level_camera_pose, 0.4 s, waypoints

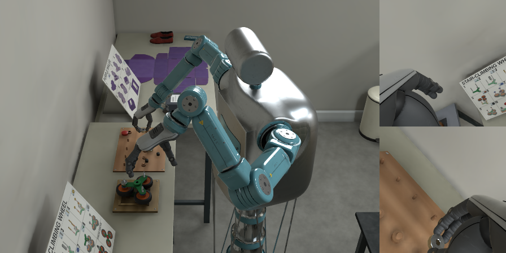R -216 1380 1938, 0 100 1, -99 0 -12, 19, tips 16 30 124, 23 65 125, 6 63 125. L -95 845 1016, 0 100 0, 96 0 29, 96, tips 15 12 123, 21 -106 124, 4 -106 125. Base. Camera 1437, 0 58 82, 100 0 0
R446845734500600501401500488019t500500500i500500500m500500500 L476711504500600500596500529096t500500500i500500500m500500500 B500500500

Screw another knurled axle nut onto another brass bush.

R448838711500600500415500448004t500513496i499494499m500493497
